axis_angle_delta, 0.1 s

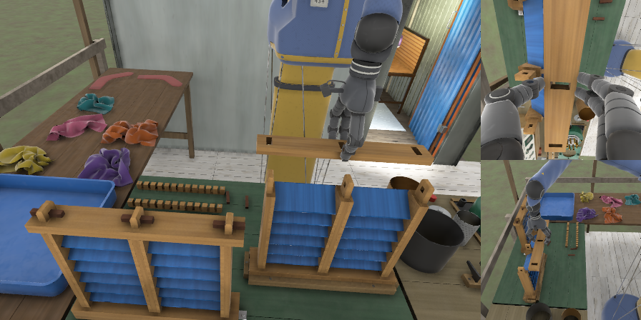R 819 -64 1222, -1 0 -100, -100 0 1, 54, tips 0 -40 176, 15 37 178, -15 37 178. Base. Camera 1442 -305 1613, -81 -2 -59, -5 100 4

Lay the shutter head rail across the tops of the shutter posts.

position: 1.3 0.2 0.2; rotation: 0.52 -0.84 0.13 0.4; gripper: 3.9; thumb: 0.0 2.2 -0.6; index: 0.0 -1.8 -0.4; middle: 0.0 -1.8 -0.4
base: 0.0 0.0 0.0
